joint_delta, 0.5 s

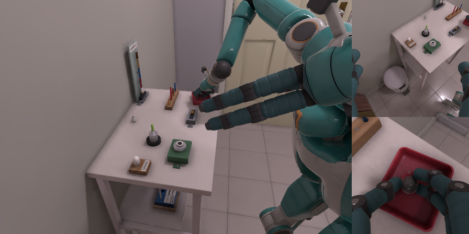R joints 62 110 -96 132 -150 67 50, 280 -576 37, 20 -60 -78, -94 -33 1, 15, tips 0 -20 146, 12 12 148, -12 12 146. L joints 75 69 -5 134 -80 82 -70, 383 106 424, 43 -67 -61, -87 -48 -10, 126, tips 0 75 145, 12 -74 147, -12 -74 147. Torso joints 451. Base. Camera 518 350 584, -10 -81 -58, -99 15 -4

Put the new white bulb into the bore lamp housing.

R509523512516520503480515t500496499i500510499m500510500 L500500501500500500500500 B500500500
